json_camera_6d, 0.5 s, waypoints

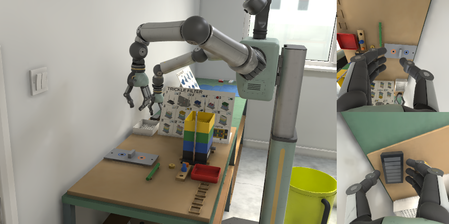R -78 15 2279, -4 96 29, 87 18 -47, 59, tips 0 -39 145, 23 38 146, 0 38 147, -23 38 147. L -134 -31 1477, -5 96 29, -96 -13 25, 30, tips 0 25 145, 23 -23 147, 0 -23 147, -23 -23 146. Base. Camera 739, 4 -96 -29
{"right": {"position": [-0.078, 0.015, 2.279], "rotation": [0.497, -0.229, 0.837, 0.866, 0.179, -0.466], "gripper": 0.059, "thumb": [0.000, -0.039, 0.145], "index": [0.023, 0.038, 0.146], "middle": [0.000, 0.038, 0.147], "ring": [-0.023, 0.038, 0.147]}, "left": {"position": [-0.134, -0.031, 1.477], "rotation": [-0.280, 0.268, -0.922, -0.959, -0.127, 0.254], "gripper": 0.030, "thumb": [0.000, 0.025, 0.145], "index": [0.023, -0.023, 0.147], "middle": [0.000, -0.023, 0.147], "ring": [-0.023, -0.023, 0.146]}, "base": [0.000, 0.000, 0.000]}

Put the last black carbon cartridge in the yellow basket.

{"right": {"position": [-0.079, 0.029, 2.282], "rotation": [0.496, -0.228, 0.838, 0.867, 0.180, -0.465], "gripper": 0.063, "thumb": [0.000, -0.042, 0.145], "index": [0.023, 0.040, 0.146], "middle": [0.000, 0.039, 0.147], "ring": [-0.023, 0.040, 0.147]}, "left": {"position": [-0.135, -0.031, 1.477], "rotation": [-0.280, 0.267, -0.922, -0.959, -0.126, 0.254], "gripper": 0.030, "thumb": [0.000, 0.024, 0.144], "index": [0.023, -0.023, 0.147], "middle": [0.000, -0.023, 0.147], "ring": [-0.023, -0.023, 0.147]}, "base": [0.000, 0.000, 0.000]}
